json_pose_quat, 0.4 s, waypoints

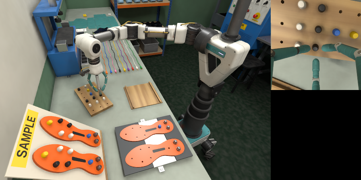R 660 -249 898, 0 0 -100, -18 -98 0, 27, tips 0 -20 200, 18 10 200, -17 10 199. Base. Camera 777 452 1529, -34 -66 -67, -90 44 2
{"arm": {"position": [0.660, -0.249, 0.898], "rotation": [0.001, 0.996, -0.093, -0.001], "gripper": 0.027, "thumb": [0.000, -0.020, 0.200], "index": [0.018, 0.010, 0.200], "middle": [-0.017, 0.010, 0.199]}, "base": [0.000, 0.000, 0.000]}

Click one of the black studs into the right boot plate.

{"arm": {"position": [0.660, -0.247, 0.874], "gripper": 0.028}}
